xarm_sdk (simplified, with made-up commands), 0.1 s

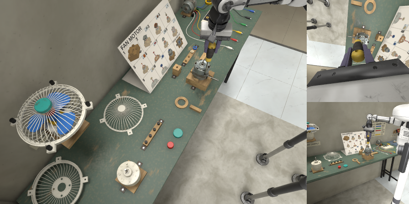R 719 -32 273, 0 0 -100, 92 40 0, 31. Base. Camera 563 596 913, 31 -39 -87, -84 -53 -6
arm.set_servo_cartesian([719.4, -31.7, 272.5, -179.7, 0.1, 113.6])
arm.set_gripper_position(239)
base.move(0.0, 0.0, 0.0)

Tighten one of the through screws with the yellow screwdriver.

arm.set_servo_cartesian([718.8, -32.5, 268.5, -180.1, 0.4, 82.1])
arm.set_gripper_position(166)
base.move(0.0, 0.2, 0.0)
